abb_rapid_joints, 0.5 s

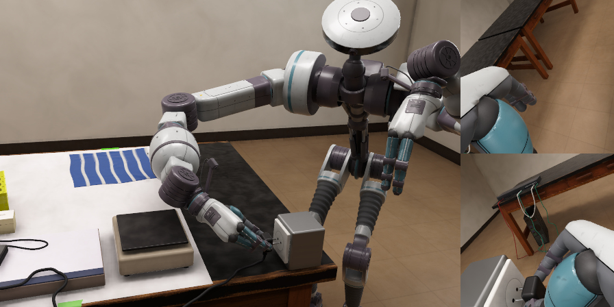R joints -66 141 91 77 145 -50 -10, 814 -21 68, -53 64 -55, 77 64 0, 16, tips 21 32 153, 23 81 154, 9 56 79. L joints 119 53 -53 109 66 -97 47, 763 255 302, 0 0 -100, -100 0 0, 119, tips 22 14 152, 30 -130 154, 6 -130 154. Torso joints 287. Camera 1767 359 693, -83 -42 -36, -47 88 4
T_ROB_R: MoveAbsJ [-65.5,140.8,91.2,76.7,145.4,-50.5,-9.9], vmax, fine, tool0;
T_ROB_R: g_MoveTo 15.7;
T_ROB_R: Set_thumb [20.7,32.4,152.9];
T_ROB_R: Set_index [23.1,81.4,154.4];
T_ROB_R: Set_middle [8.7,55.5,79.1];
T_ROB_L: MoveAbsJ [118.7,52.5,-53.3,109.2,65.9,-97.3,46.7], vmax, fine, tool0;
T_ROB_L: g_MoveTo 119.0;
T_ROB_L: Set_thumb [21.5,13.6,151.9];
T_ROB_L: Set_index [29.9,-129.6,153.6];
T_ROB_L: Set_middle [5.8,-130.1,154.5];
Set_torso [286.6];

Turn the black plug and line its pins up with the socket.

T_ROB_R: MoveAbsJ [-65.3,140.0,90.9,78.6,144.6,-48.4,-9.6], vmax, fine, tool0;
T_ROB_R: g_MoveTo 0.3;
T_ROB_R: Set_thumb [26.3,73.8,136.5];
T_ROB_R: Set_index [31.0,40.8,136.1];
T_ROB_R: Set_middle [8.7,54.8,79.7];
